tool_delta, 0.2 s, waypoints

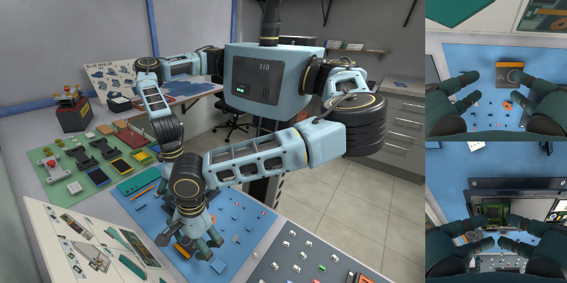R -87 449 424, 15 98 -14, 67 0 74, 24, tips 19 -19 109, 19 21 110, -19 10 104, -19 -10 104. L -43 463 279, 1 100 0, -76 0 65, 48, tips 18 32 116, 19 -32 116, -19 -32 116, -19 32 116. Base. Camera 506, 0 52 86, 100 0 0

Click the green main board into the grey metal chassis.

R501499503500500501485t500507496i500488492m500500500r500500500 L500500500500500500501t500500500i500499500m500500500r500501500 B500500500
